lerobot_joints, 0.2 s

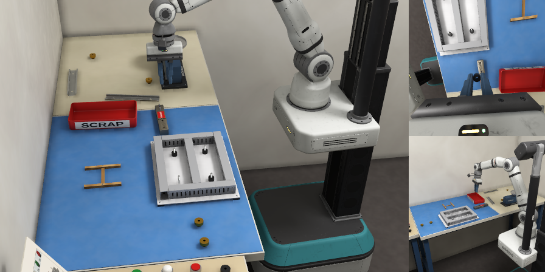R joints -9 23 85 8 71 -78, 610 119 1052, 0 13 -99, 100 -9 -1, 17. Torso joints 431. Base. Camera 821 1727 1959, -17 -80 -57, -98 20 0
{"j1.pos": -9.4, "j2.pos": 23.4, "j3.pos": 84.8, "j4.pos": 7.7, "j5.pos": 70.6, "j6.pos": -77.7, "grip.pos": 15, "t1.pos": 430.8, "forward.pos": 0.0, "left.pos": 0.0, "turn_left.pos": 0.0}

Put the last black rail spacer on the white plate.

{"j1.pos": -15.9, "j2.pos": 26.3, "j3.pos": 83.1, "j4.pos": 7.5, "j5.pos": 68.3, "j6.pos": -69.3, "grip.pos": 0, "t1.pos": 430.8, "forward.pos": 0.1, "left.pos": 0.0, "turn_left.pos": 0.0}
